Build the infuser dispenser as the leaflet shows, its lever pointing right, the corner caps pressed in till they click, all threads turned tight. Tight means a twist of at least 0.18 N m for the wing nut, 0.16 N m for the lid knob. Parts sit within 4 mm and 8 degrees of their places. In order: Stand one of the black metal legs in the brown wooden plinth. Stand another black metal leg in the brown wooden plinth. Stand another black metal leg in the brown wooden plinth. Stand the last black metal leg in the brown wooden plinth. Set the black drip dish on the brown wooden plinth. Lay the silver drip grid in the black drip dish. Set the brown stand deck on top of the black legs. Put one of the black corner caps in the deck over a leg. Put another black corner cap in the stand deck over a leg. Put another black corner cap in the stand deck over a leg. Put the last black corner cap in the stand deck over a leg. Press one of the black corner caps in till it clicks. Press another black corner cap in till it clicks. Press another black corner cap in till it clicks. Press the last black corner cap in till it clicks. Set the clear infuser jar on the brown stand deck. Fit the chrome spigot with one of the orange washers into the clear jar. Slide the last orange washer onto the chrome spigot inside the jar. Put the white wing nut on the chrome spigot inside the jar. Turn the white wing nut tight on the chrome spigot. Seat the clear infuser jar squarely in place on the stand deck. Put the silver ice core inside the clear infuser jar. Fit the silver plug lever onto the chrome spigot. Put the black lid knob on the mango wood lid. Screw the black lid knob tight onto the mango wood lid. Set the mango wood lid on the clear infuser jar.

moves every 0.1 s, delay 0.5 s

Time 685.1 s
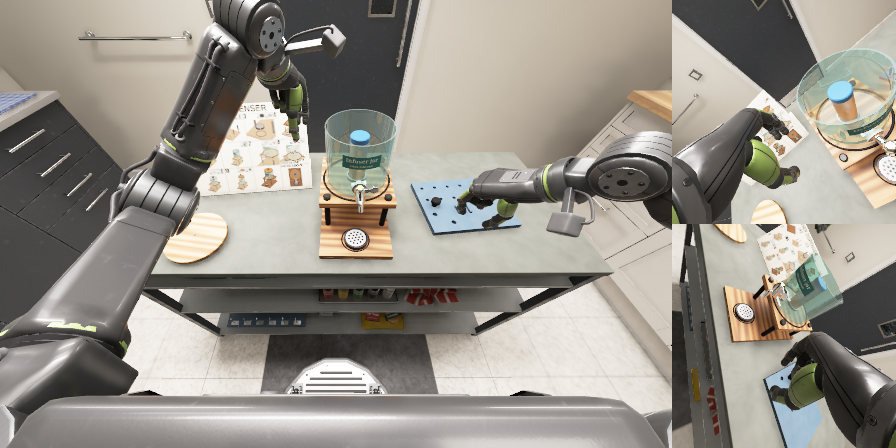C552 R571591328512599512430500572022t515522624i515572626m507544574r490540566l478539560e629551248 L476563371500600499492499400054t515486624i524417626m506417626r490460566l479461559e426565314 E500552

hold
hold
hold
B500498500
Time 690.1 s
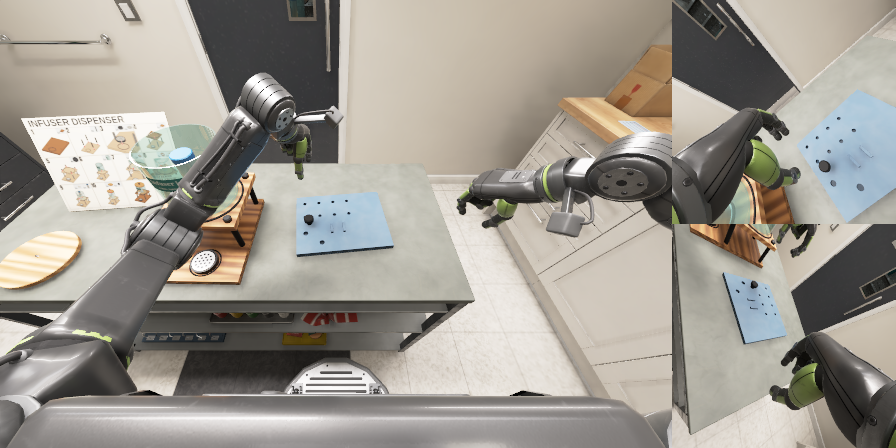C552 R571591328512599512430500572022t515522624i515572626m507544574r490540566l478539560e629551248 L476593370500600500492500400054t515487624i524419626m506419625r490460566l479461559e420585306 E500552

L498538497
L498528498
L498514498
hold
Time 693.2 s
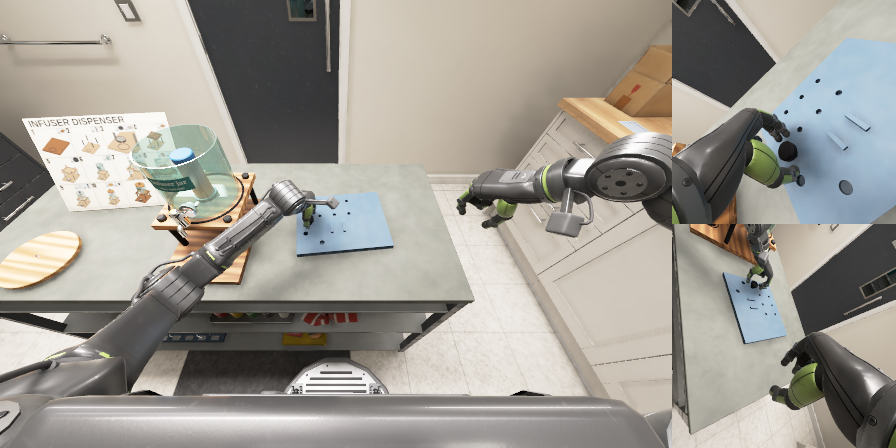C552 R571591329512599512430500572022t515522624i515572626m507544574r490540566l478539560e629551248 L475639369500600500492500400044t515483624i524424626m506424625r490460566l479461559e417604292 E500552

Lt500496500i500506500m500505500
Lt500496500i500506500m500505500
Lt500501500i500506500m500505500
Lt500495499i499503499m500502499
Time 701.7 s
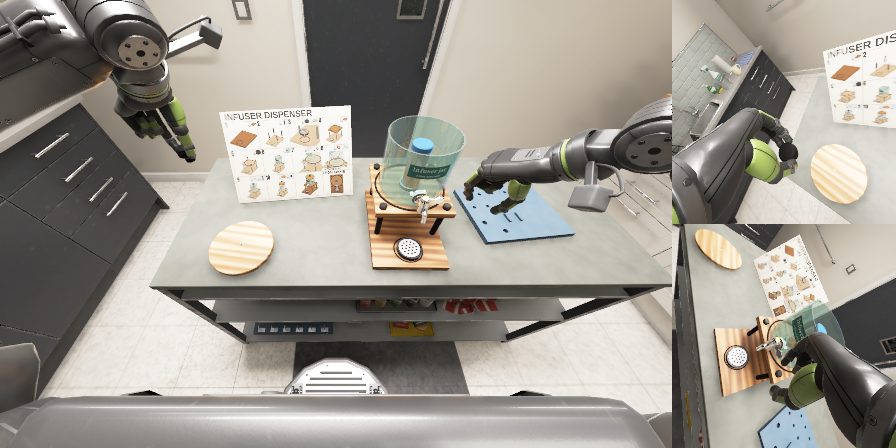C552 R570581330512599512430500572022t515522624i515572626m507544574r490540566l478539560e628550251 L424564349500600501576501435024t515474624i524437626m506435625r490457556l478459551e382531287 E500552

L500548498e498518502
L500547497e499516502
L500548497e503517505
L500548498e503520505
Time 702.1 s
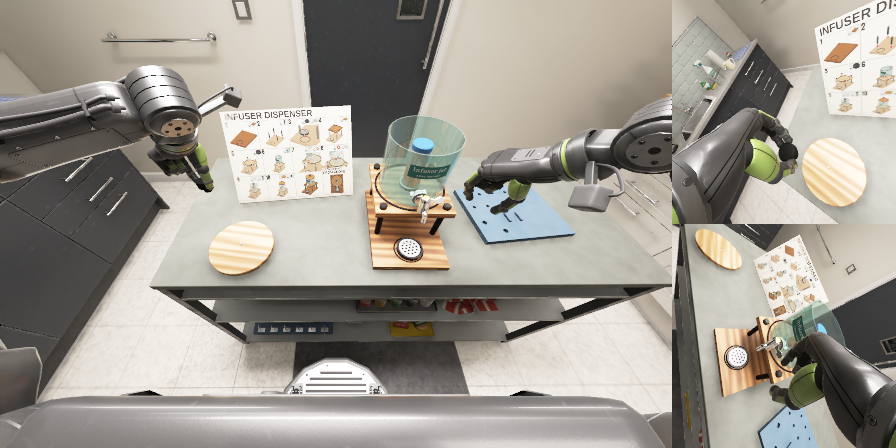C552 R570581330512599512430500572022t515522624i515572626m507544574r490540566l478539560e629550251 L424585349500600501576501435024t515474624i524437626m506435625r490457556l478459551e380538287 E500552

Re500502502 L500547499e503524504
L500546498
L500538498
L500528498
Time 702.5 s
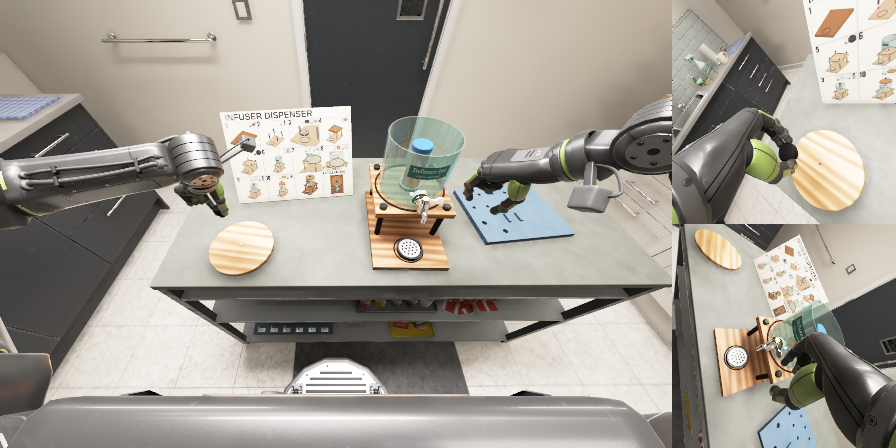C552 R570581330512599512430500572022t515522624i515572626m507544574r490540566l478539560e629550251 L424607348500600501576501435024t515474624i524437626m506435625r490457556l478459551e380546289 E500552

L500515498
hold
hold
hold
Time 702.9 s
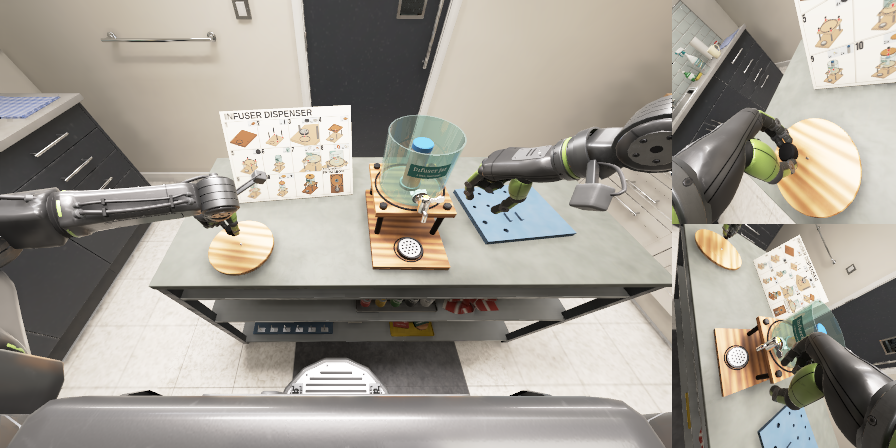C552 R570581330512599512430500572022t515522624i515572626m507544574r490540566l478539560e629550251 L424627348500600501576501435024t515474624i524437626m506435625r490457556l478459551e382555290 E500552

hold
L499506502
L498513503
L498514502
L499510500
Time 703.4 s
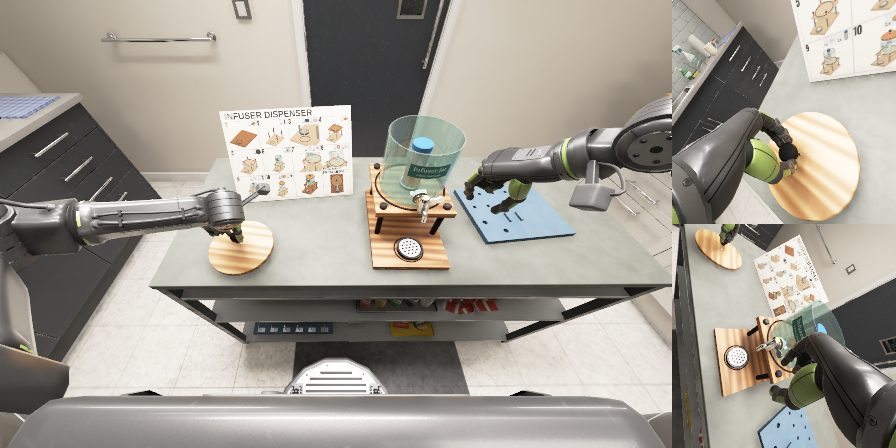C552 R570581330512599512430500572022t515522624i515572626m507544574r490540566l478539560e629550251 L424630348500600501576501435024t515474624i524437626m506435625r490457556l478459551e382557291 E500552

L500507499
L500506499
L500504499
hold
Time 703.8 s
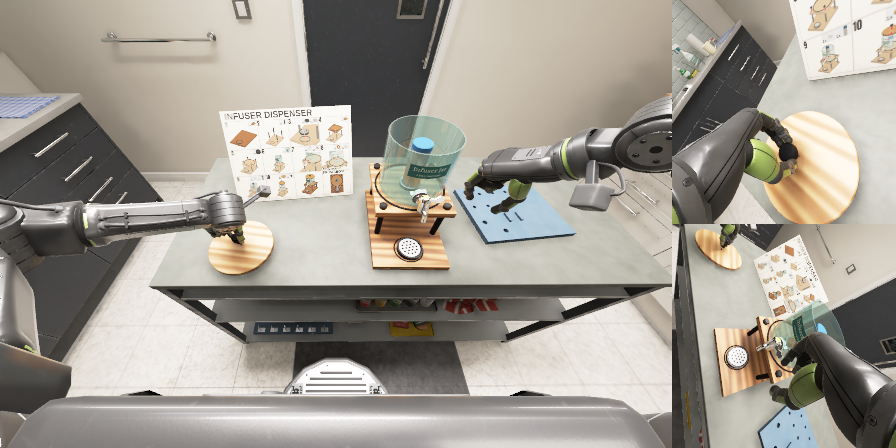C552 R570581330512599512430500572022t515522624i515572626m507544574r490540566l478539560e629550251 L424634349500600501576501435024t515474624i524437626m506435625r490457556l478459551e383559291 E500552

hold
L500503500499524499500e488493487
L501503500499547499500
L501503499499556499500t503478493i499509497
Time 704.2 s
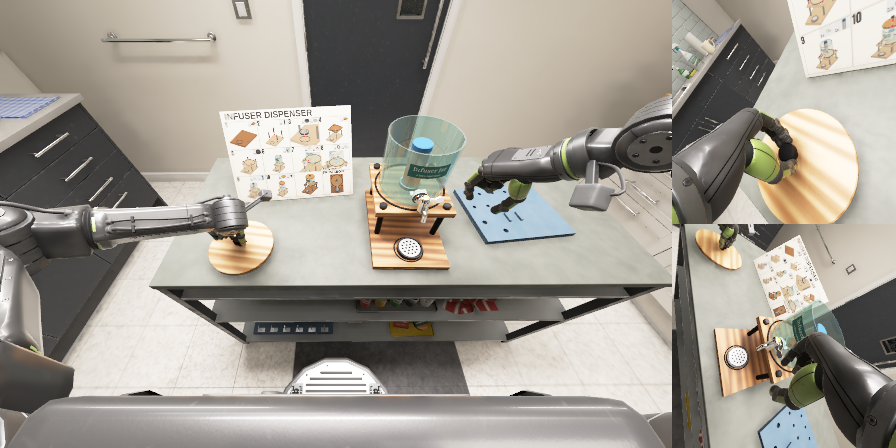C552 R570581330512599512430500572022t515522624i515572626m507544574r490540566l478539560e628550252 L424636349499600501576501435023t515474624i524437625m506435625r490457556l478459551e383561292 E500552

L501503498499555499500e478487470
L501503498500546499500
L502503499501534499500
L502503499500519499500
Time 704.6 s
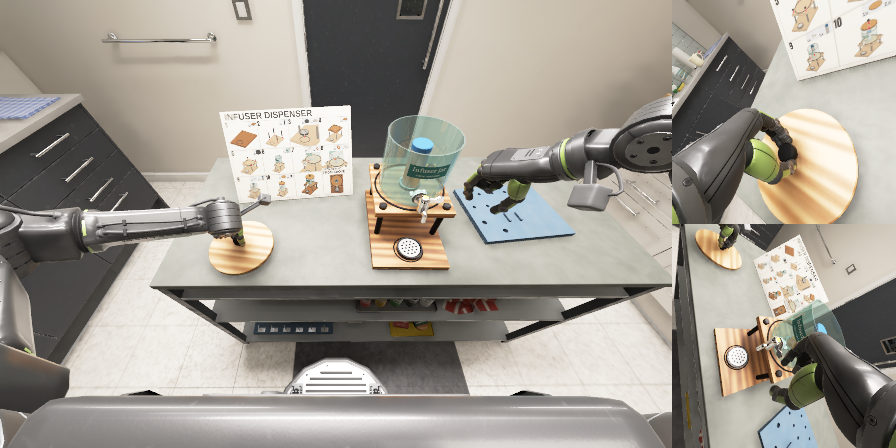C552 R570581330512599512430500572022t515522624i515572626m507544574r490540566l478539560e628550252 L424637350500600500551500414023t515475624i524437625m506435625r490457556l478459551e378559286 E500552

L501502499
L501500499
L501497499
L501494499
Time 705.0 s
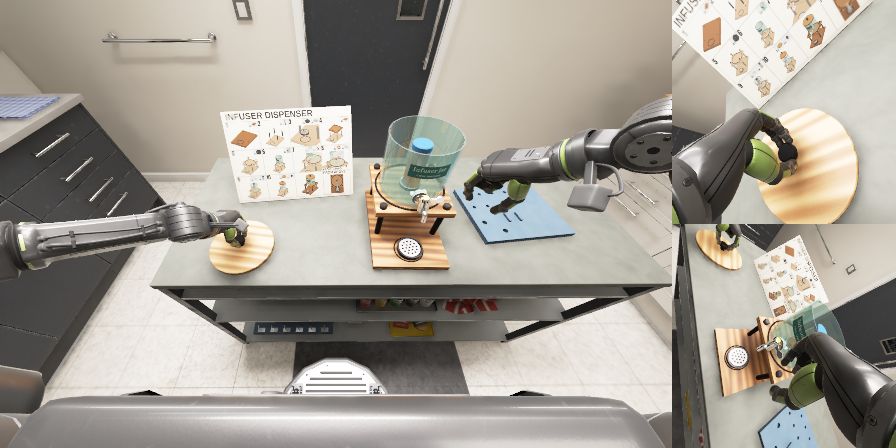C552 R571581330512599512430500572022t515522624i515572626m507544574r490540566l478539560e629550252 L425637350500600500488500401023t515475624i524438625m506436625r490457556l478459551e372554277 E500552

L501492499
L501492499
hold
L500497499
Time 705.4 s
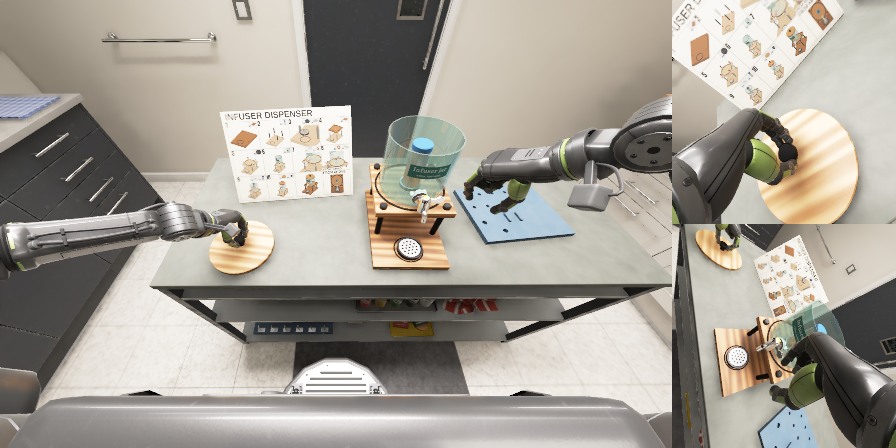C552 R571581330512599512430500572022t515522624i515572626m507544574r490540566l478539560e629550251 L425636349500600499482499402023t515475624i524438625m506436625r490457556l478459551e371553276 E500552

hold
hold
L501499499500509500500e500491503
L501500498500518500500
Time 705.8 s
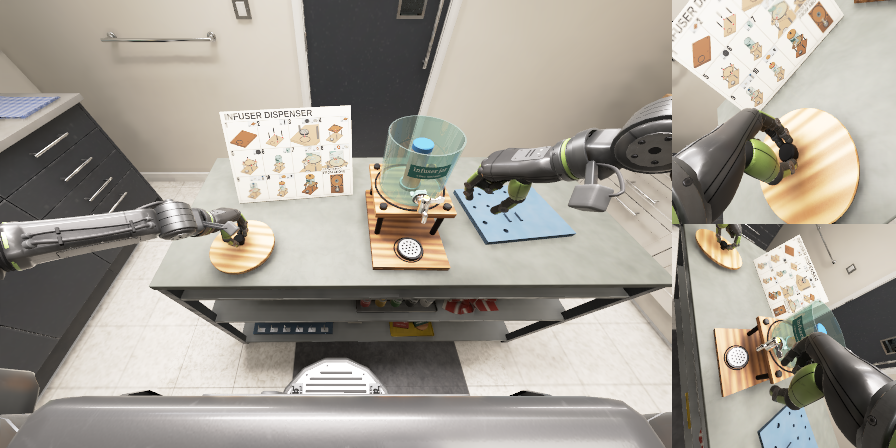C552 R571581330512599512430500572022t515522624i515572626m507544574r490540566l478539560e629550251 L425635349500600499482499402024t516475624i525437625m506435625r490457556l478459551e371553276 E500552

L500499499501522500500
L501500498500522499500
L501500499500521499500
L500500500501520500500
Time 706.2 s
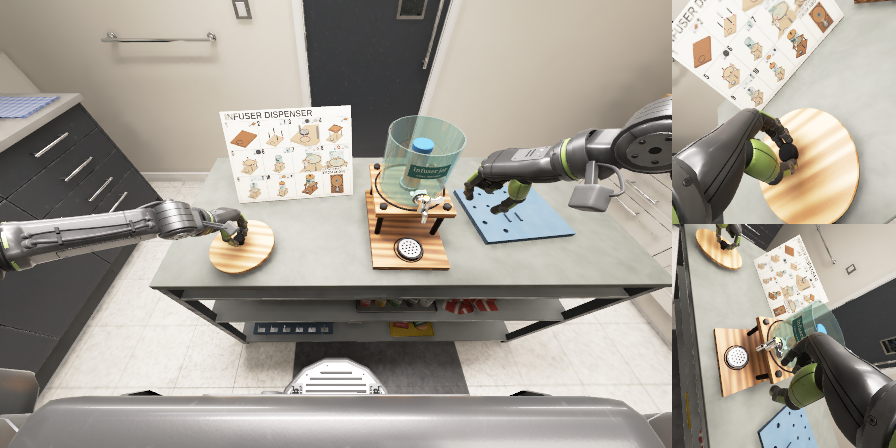C552 R571581330512599512430500572022t515522624i515572626m507544574r490540566l478539560e629550251 L425635349500600499477499403024t516475624i525437625m506435625r490457556l478459551e371551276 E500552

L500500499501519500500
L500500499500519500500e497514497
L500499498500519500500
L500500498500519500500e499521497
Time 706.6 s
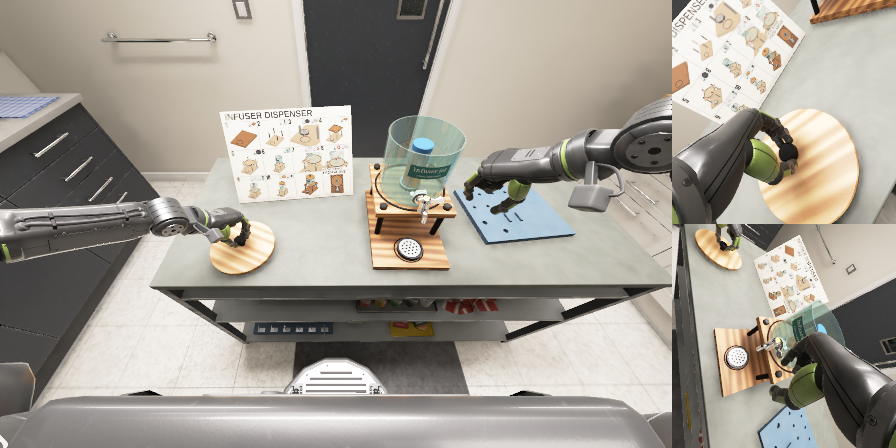C552 R571581330512599512430500572022t515522624i515572626m507544574r490540566l478539560e629550251 L425636349501600499447500415024t516475624i525437625m506435625r490457556l478459551e373547278 E500552

L500501498500519500500
L500501498500528500500e504524503
L500501498500540500500
L500501498500549500500
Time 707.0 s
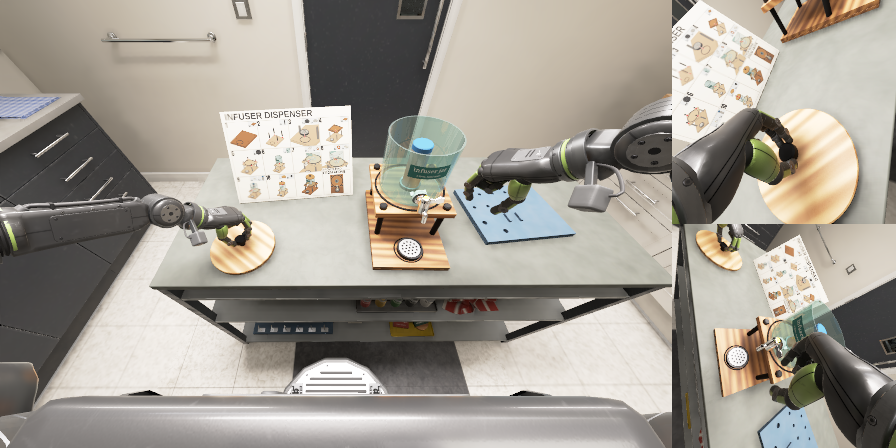C552 R571581330512599512430500572022t515522624i515572626m507544574r490540566l478539560e629550251 L425637349500600500424500435023t516475624i525437625m506435625r490457556l478459551e372551278 E500552

L500500498500554500500
L499500498500556500500
L499500497500557500500
L499500497500557500500e542503538
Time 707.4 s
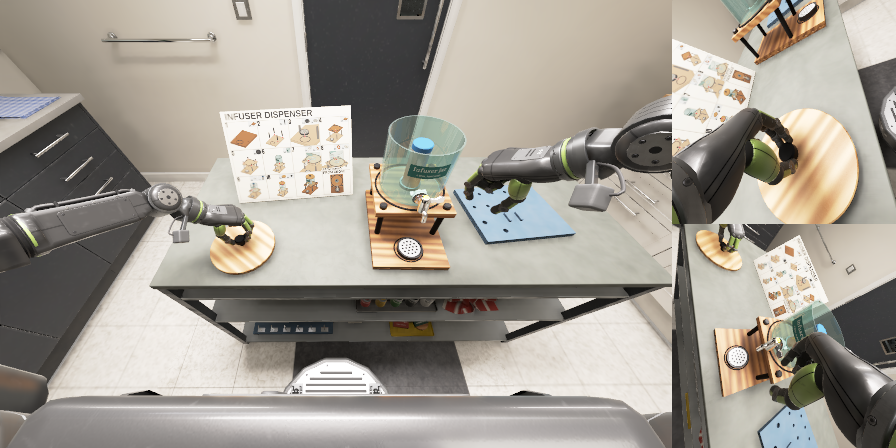C552 R570581330512599512430500572022t515522624i515572626m507544574r490540566l478539560e629550251 L425637349500600500405500468023t516475624i525437625m506435625r490457556l478459551e374560280 E500552

L498500498500558501500e544497537
L498500498500552501500
L498500498500541501500
L498500499500527501500
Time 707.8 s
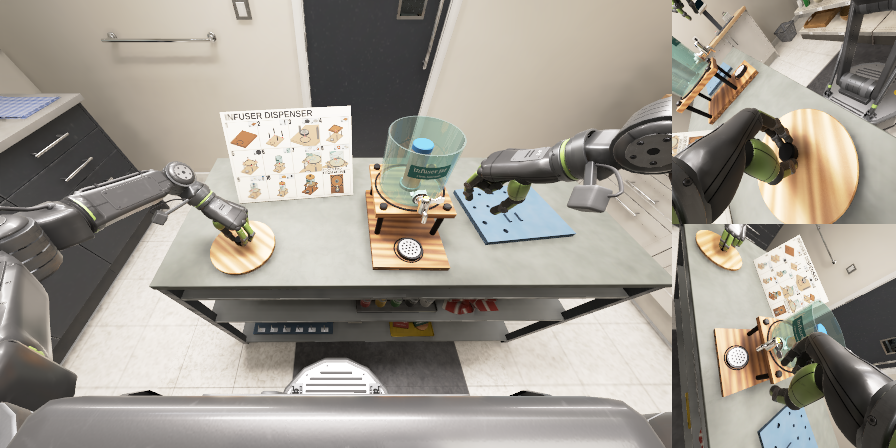C552 R571581330512599512430500572022t515522624i515572626m507544574r490540566l478539560e629550251 L425637348501600500411501545023t516475624i525437625m506436625r490457556l478459551e387565294 E500552

L498499499500513501500t499478493
hold
L498500499
hold
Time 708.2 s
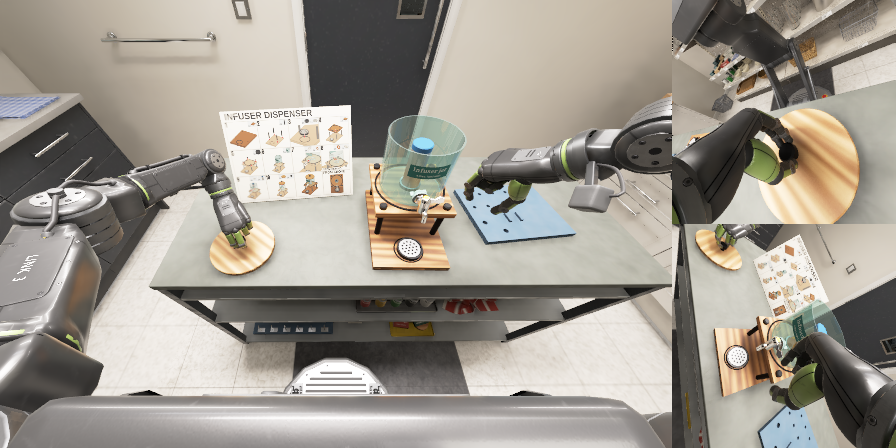C552 R570581330512599512430500572022t515522624i515572626m507544574r490540566l478539560e628550251 L425637347502600500464501593023t517475624i525437625m506436625r490457556l478459551e401564305 E500552

Lt500488497i499505499m500506498
Lt500499500i500501500m500501500
Lt500502500i500498500m500498500
Lt500504500i500496500m500496500
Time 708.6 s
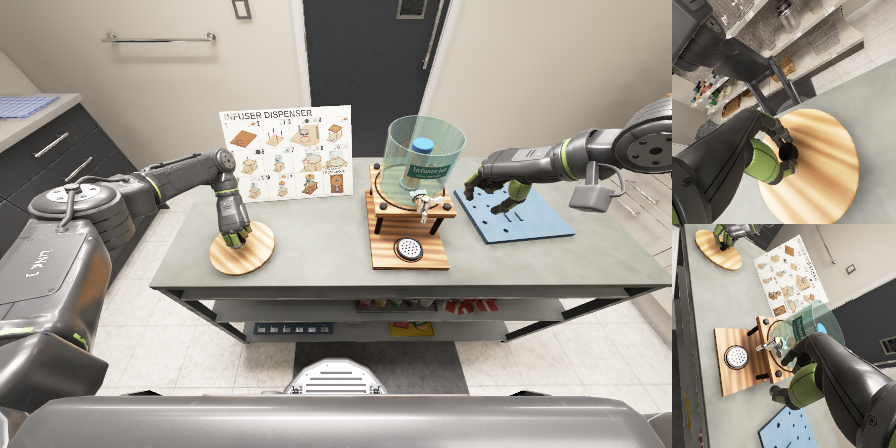C552 R570581330512599512430500572022t515522624i515572626m507544574r490540566l478539560e629550251 L425637347501600499475501597023t516474624i525437625m506435625r490457556l478459551e403564306 E500552

hold
hold
Lt500499500i500497500m500498500r500501501l500501501
Li499497500r500500503l500501504
L500499499500490501500r500501505l500501503e498497498
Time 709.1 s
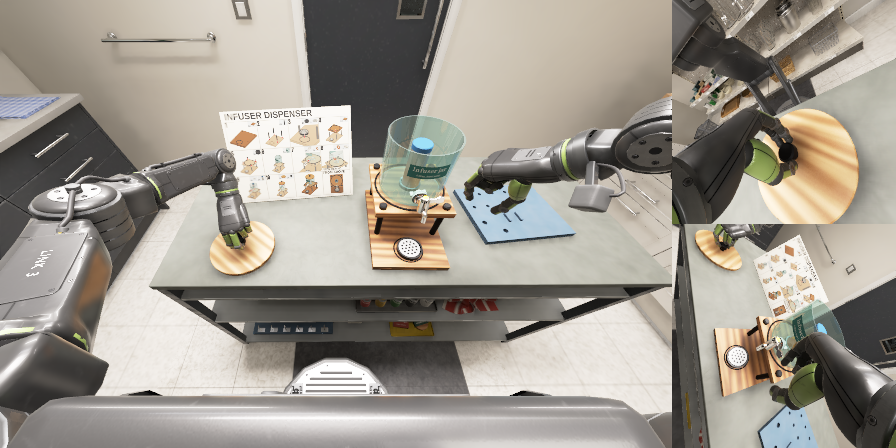C552 R570581330512599512430500572022t515522624i515572626m507544574r490540566l478539560e628550251 L425637348501600499475501597030t515478624i525434625m506432625r490457556l478459551e403564306 E500552

L500499499501469501500r500503505l501501506
L500499499501452500500r500502505l501501504
L500499499500445500500r500501504l501501504e464500473
L500499499500444500500
L501499500500444500500r500500502e462495465
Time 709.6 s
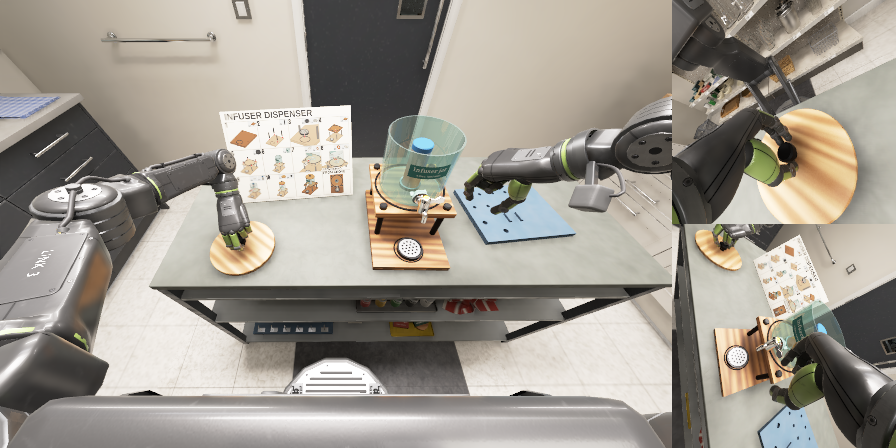C552 R570581330512599512430500572022t515522624i515572626m507544574r490540566l478539560e628550251 L425637347501600499473501596033t516478624i524430625m506430625r490457558l478460553e402564306 E500552

L501499500500443499500r500500502
L501498500501443499500
L500498499501448500500e474487467
L500498500501457500500
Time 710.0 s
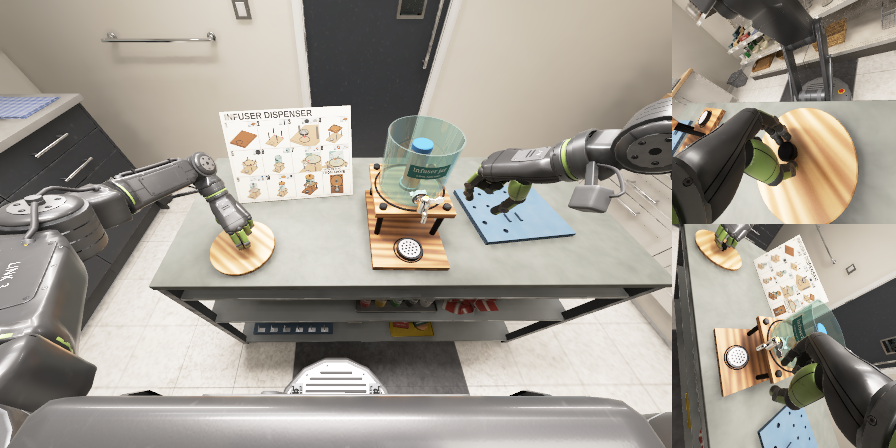C552 R571581330512599512430500572022t515522624i515572626m507544574r490540566l478539560e629550251 L425637348499600500413500549033t516477624i524430626m506429625r490459564l479461559e388564296 E500552

L500498500501464500500e490483487
L500499500500467500500
L501499500500471499500
L501499499500475499500
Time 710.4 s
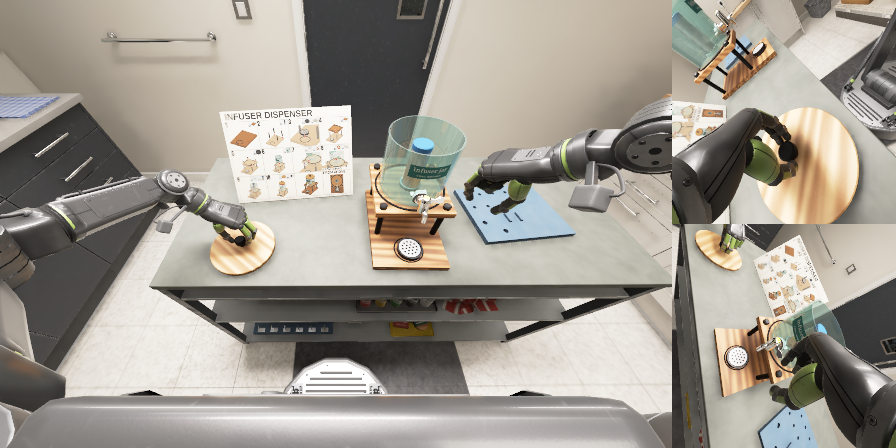C552 R571581330512599512430500572022t515522624i515572626m507544574r490540566l478539560e629550251 L425637348500600499402500480033t516477624i524430626m506429625r490460566l479461559e375560281 E500552

Re500499500 L500499498500477500500e498497496
L500499499500477500500e497507493
L500499499500475500500e497516492
L499499500500470501500e498520493
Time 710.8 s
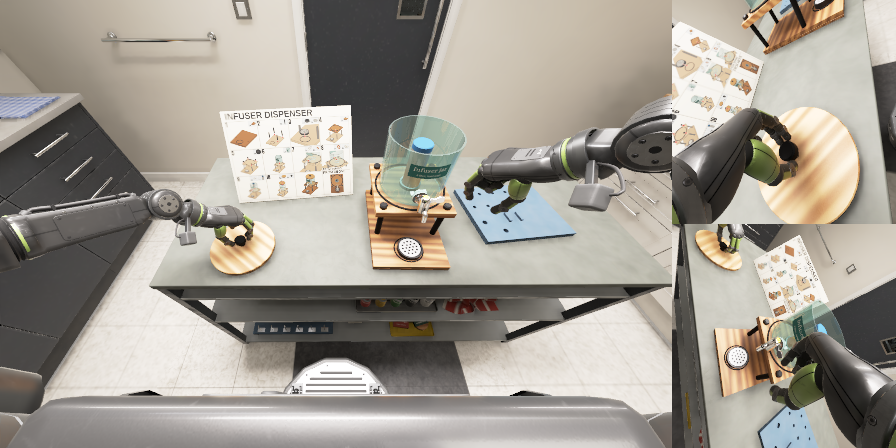C552 R571581330512599512430500572022t515522624i515572626m507544574r490540566l478539560e629550251 L425637349500600499429500430033t515477624i524430626m506429625r490460566l479461559e372553277 E500552

L498499501500465501500e501523497
L498498501501460501500
L498498501501453501500
L499498501501447500500
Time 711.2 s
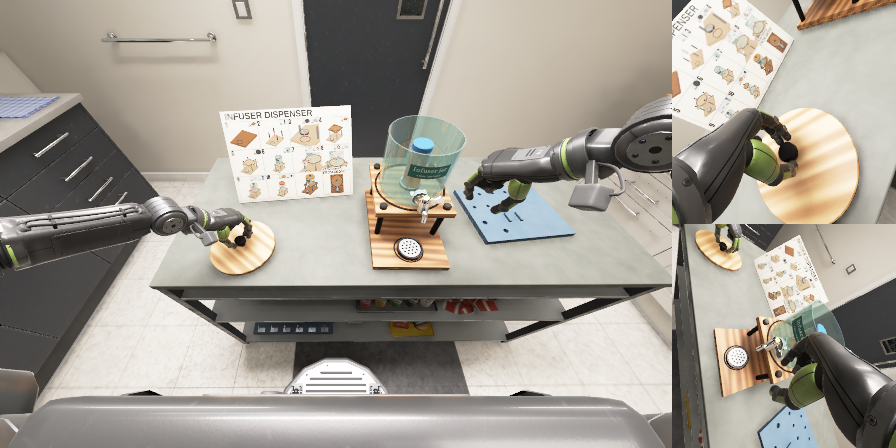C552 R571581330512599512430500572022t515522624i515572626m507544574r490540566l478539560e629550251 L425637349501600499457499410033t515478624i524430626m506429625r490460566l479461559e370555274 E500552

L499499500500444500500t500499500
L499499500500448501500
L499499499499458501500e525509529
L499499499499470501500
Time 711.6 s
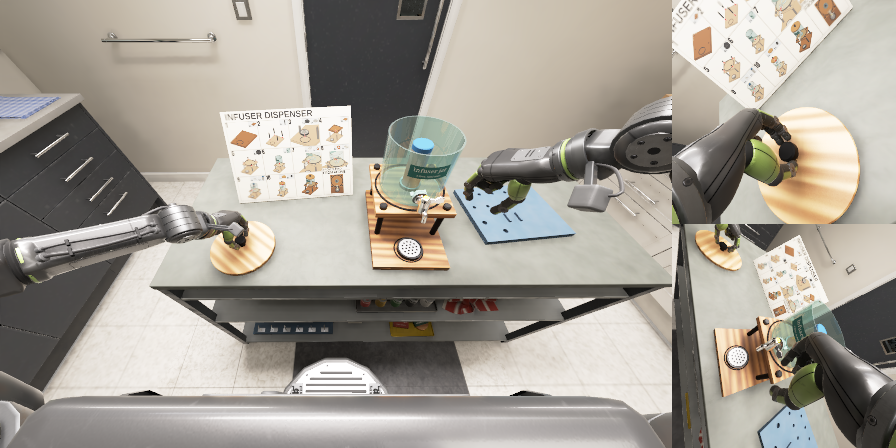C552 R571581330512599512430500572022t515522624i515572626m507544574r490540566l478539560e629550251 L424637349500600499514499401033t515478624i524430626m506429625r490460566l479461559e372564276 E500552

L499498499500485501500t501497500
hold
hold
L499500500499500500500
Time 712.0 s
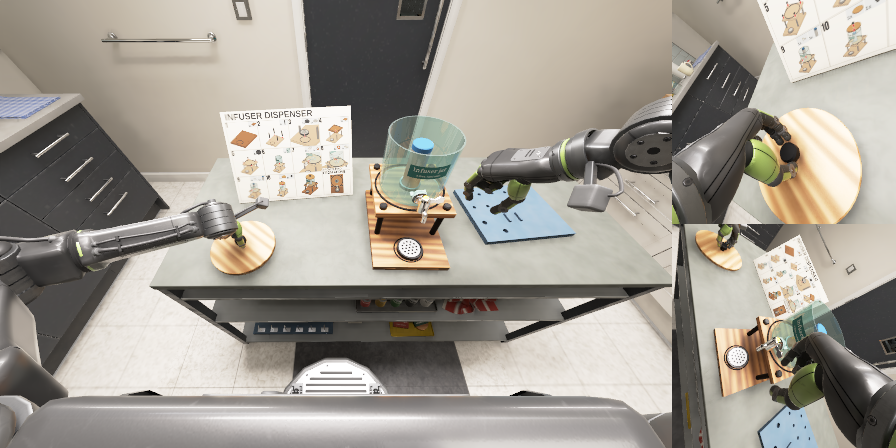C552 R570581330512599512430500572022t515522624i515572626m507544574r490540566l478539560e628550251 L424637349501600500576499436034t515479624i524430626m506429625r490460566l479461559e382571287 E500552

hold
Lt500497500
Lt500498500i500505500m500505500
L499499499t500499500
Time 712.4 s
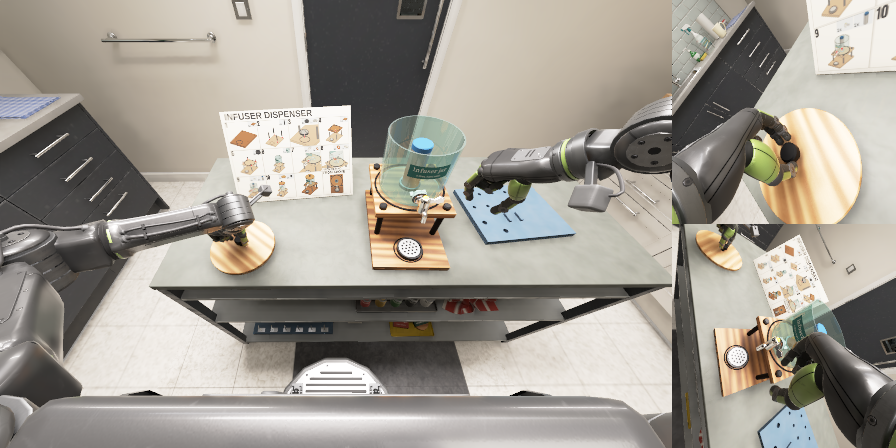C552 R570581330512599512430500572022t515522624i515572626m507544574r490540566l478539560e628550251 L424637349500600500584500446034t515478625i524430626m506429625r490460566l479461559e384571290 E500552

Li500506500m500505500
Li500506500m500505500
Li500506500m500505500
Li500501500m500505500
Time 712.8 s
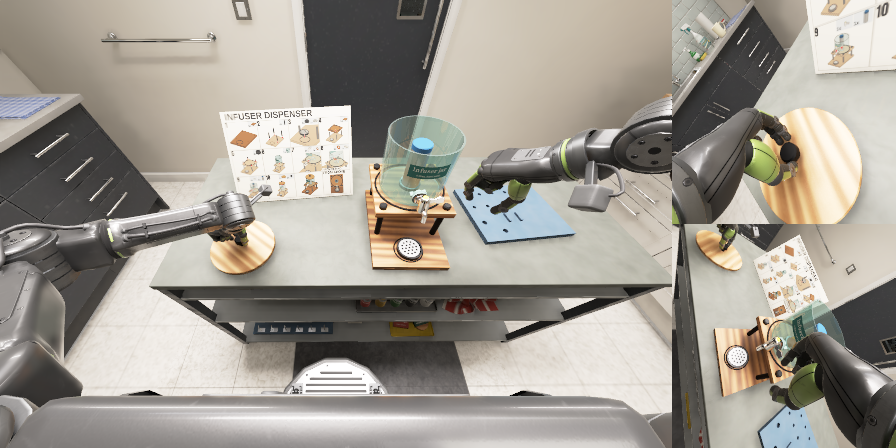C552 R570581330512599512430500572022t515522624i515572626m507544574r490540566l478539560e628550251 L424637349500600499584499446034t515478625i524430626m506429625r490460566l479461559e385571290 E500552

Lt501497499i500503499m500501499
Lt501488498i499506498m500504498r500500499
Lt502481496i498510497m499507497r500500497l501500497
hold
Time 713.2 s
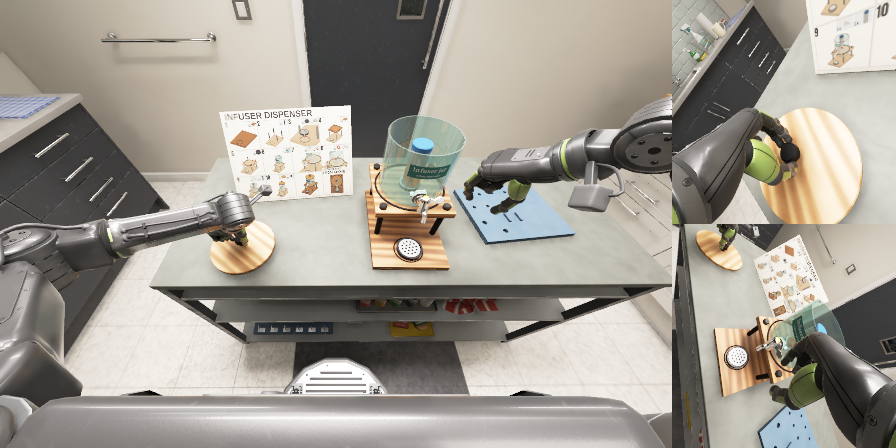C552 R570581330512599512430500572022t515522624i515572626m507544574r490540566l478539560e628550251 L424637349500600499584499446028t515479625i524436626m506436626r490460566l479461559e385571290 E500552

L500499499500507500500r500500497
L500500500500527500500r500500497l501500497
L501500500500546499500t501483496i499510497e474486473
L501500499500554499500t501482495i499511496m500507497r500500497
L502500498500554499500t501479495i498512496m500508497r500500497l500500498
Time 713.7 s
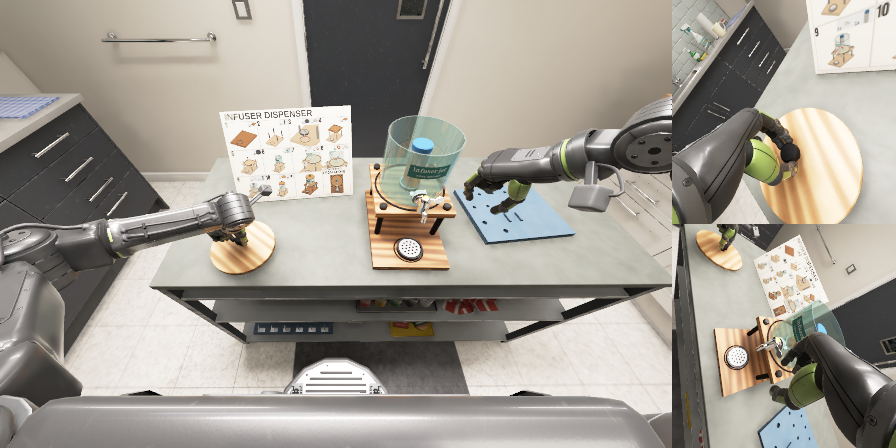C552 R570581330512599512430500572022t515522624i515572626m507544574r490540566l478539560e628550251 L424637349500600499584499446024t515477624i524437626m506439625r490460564l479461557e385571290 E500552

L502500498501551499500t501478494i497514496m500509496e481482474
L502500497500548498500r500499497l500499498
L501500497500540499500
L500500498500532499500l500499499e497488497
